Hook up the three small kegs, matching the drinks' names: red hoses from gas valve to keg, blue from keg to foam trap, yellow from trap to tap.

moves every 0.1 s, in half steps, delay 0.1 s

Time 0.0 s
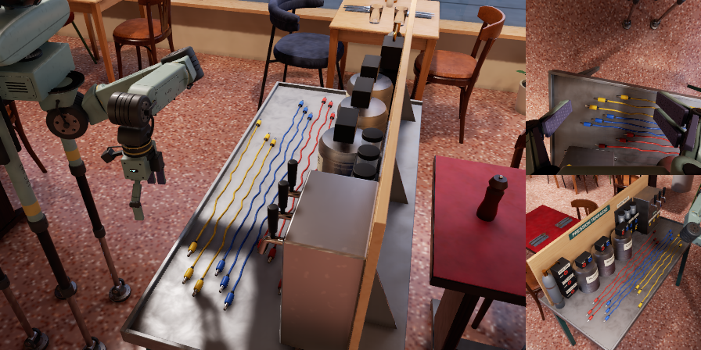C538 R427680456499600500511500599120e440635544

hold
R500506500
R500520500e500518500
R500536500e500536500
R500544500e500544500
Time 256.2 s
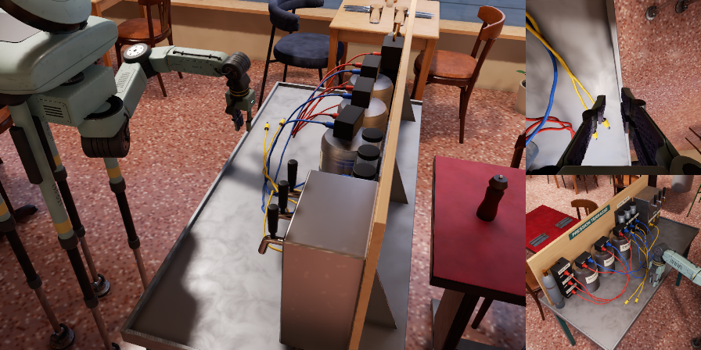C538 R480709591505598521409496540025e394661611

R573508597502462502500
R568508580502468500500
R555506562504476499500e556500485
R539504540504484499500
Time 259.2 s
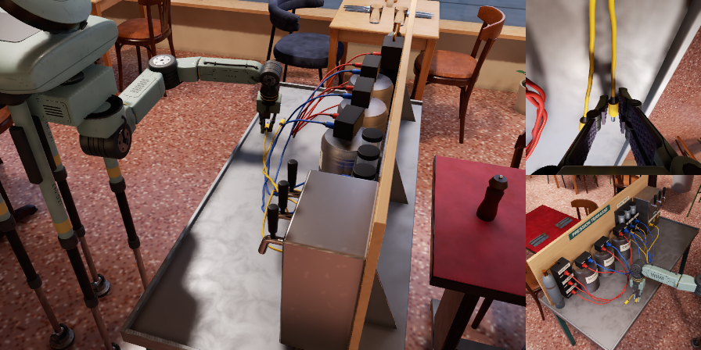C538 R499727614495597522401492510016e412669608

hold
hold
R500496500
R500490500
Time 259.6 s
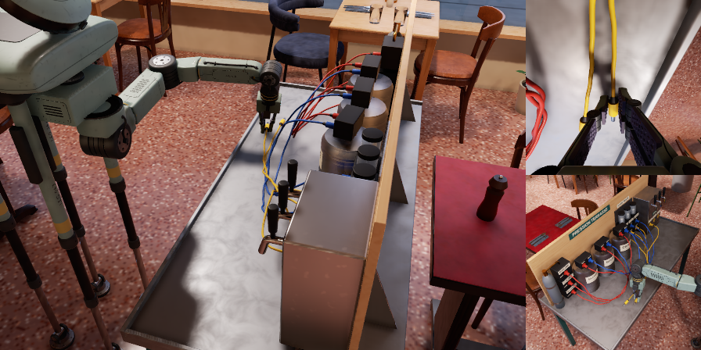C538 R499727614495597522401493510015e412669608

R497476494500502500500
R494462487500504500500
R485452468500508502500e489468498
R473446446501514504500
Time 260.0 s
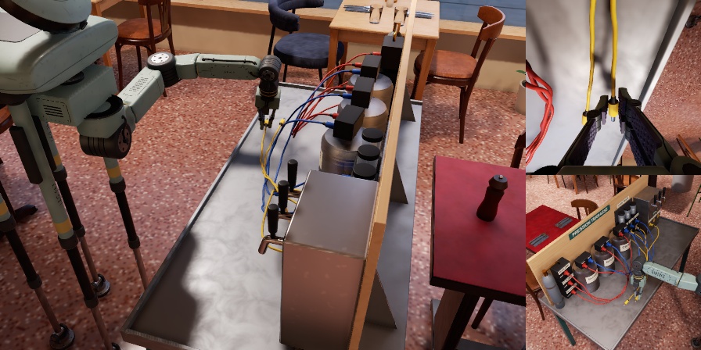C538 R498721611495597522401493512015e411667608

R461450421501522506500
R455458402501526508500e479444493
R451464390501528508500e482436489
R451466387501530508500e494452487
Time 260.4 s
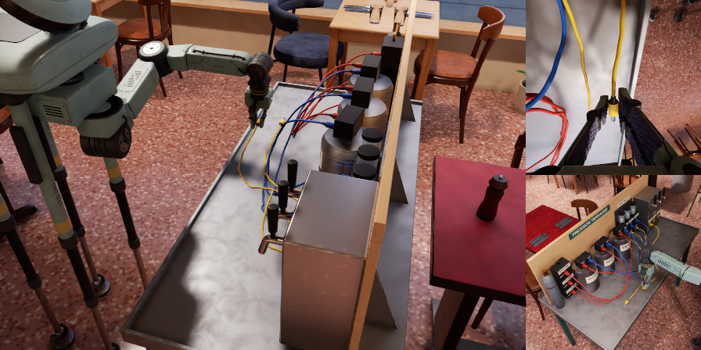C538 R489710593496597525405489529015e407658607

R461474387499530508500e512470486
R470480379502532510500e532476483
R479486376501532508500e549480478
R485490373503532508500e564480469
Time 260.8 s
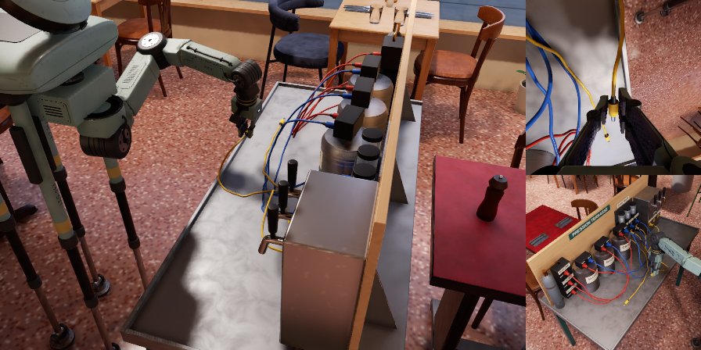C538 R481705568497596528415483550015e409649604

R489492372503530508500e576480459
R491492370503532506500e583480450
R492492369503532506500
R493494371503530506500e593498436
